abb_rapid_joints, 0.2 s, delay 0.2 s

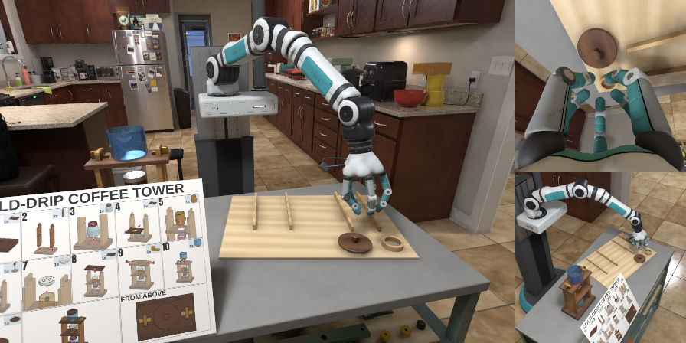R joints -22 65 59 0 41 -72, 763 290 119, 23 10 -97, -8 99 8, 36, tips 0 -26 147, 25 -8 147, 16 21 146, -15 21 147, -25 -8 147. Torso joints 776. Base. Camera 1380 -133 502, -91 19 -37, 21 98 -2
MoveAbsJ [-22.3,65.0,58.9,0.4,41.1,-71.9], vmax, fine, tool0;
g_MoveTo 36.2;
Set_thumb [0.0,-26.4,146.6];
Set_index [24.9,-8.2,146.7];
Set_middle [15.5,21.0,146.4];
Set_ring [-15.3,20.8,146.8];
Set_little [-25.0,-8.1,146.7];
Set_torso [776.1];
Set_base [0.0,0.0,0.0];

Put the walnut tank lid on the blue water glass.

MoveAbsJ [-24.7,72.5,45.7,0.7,46.8,-72.6], vmax, fine, tool0;
g_MoveTo 37.0;
Set_index [24.9,-7.7,146.3];
Set_middle [15.8,21.3,146.6];
Set_ring [-14.8,21.1,146.1];
Set_little [-25.4,-8.2,146.8];
